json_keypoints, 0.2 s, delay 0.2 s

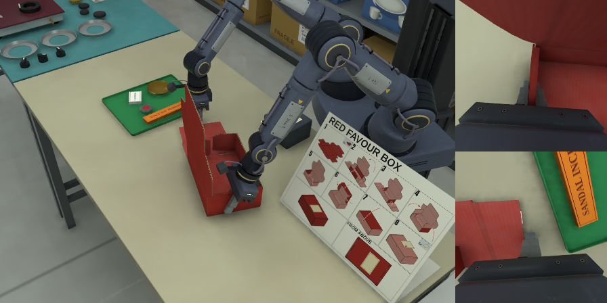R 544 -243 16, 0 0 -100, 0 -100 0, 0. L 563 182 24, 40 0 -91, 0 -100 0, 9. Base. Camera 833 1059 1052, -22 -71 -67, -96 28 1
{"right": {"points": [544.1, -243.4, 136.2, 543.7, -233.2, 16.2, 543.7, -253.2, 16.2]}, "left": {"points": [514.9, 182.4, 133.8, 563.3, 167.5, 24.1, 563.4, 196.8, 24.1]}, "base": [0.0, 0.0, 0.000]}

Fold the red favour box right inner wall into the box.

{"right": {"points": [543.8, -234.9, 139.3, 543.6, -224.6, 19.3, 543.6, -245.0, 19.3]}, "left": {"points": [512.9, 182.3, 129.5, 563.5, 168.3, 20.7, 563.6, 196.1, 20.7]}, "base": [0.0, -0.1, 0.000]}
